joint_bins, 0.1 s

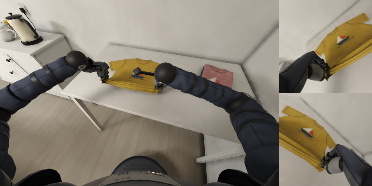R joints 62 30 -66 120 32 -108 81, 508 -96 110, 3 -1 -100, 97 -22 4, 0, tips 15 39 124, 22 52 126, 2 48 124, -12 47 122, -27 49 109. L joints 63 51 -62 110 51 -72 42, 575 198 111, 3 -1 -100, -97 23 -4, 0, tips 15 -40 124, 22 -53 126, 2 -49 126, -12 -47 122, -27 -49 109. Torso joints 613. Base. Head 0 52. Camera 126 0 538, 62 0 -78, 0 -100 0

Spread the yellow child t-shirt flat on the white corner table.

133 128 128 129 133 127 130 0 128 128 128 128 128 128 128 128 128 128 128 128 128 128 128 131 127 129 128 130 125 127 0 128 128 128 128 128 128 128 128 128 128 128 128 128 128 128 127 128 128 128 128 128
